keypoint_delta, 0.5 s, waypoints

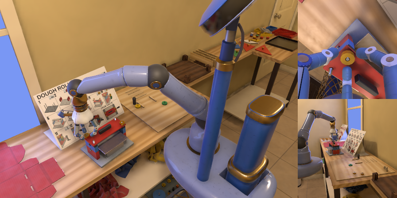R -295 770 809, -1 100 0, 48 0 88, 35, tips 0 -25 147, 21 13 146, -22 12 146. Base. Camera 909, 0 58 82, 100 1 0

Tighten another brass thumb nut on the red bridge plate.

R502500500561500501440499502t500499500i500500500m499500500 B500500500
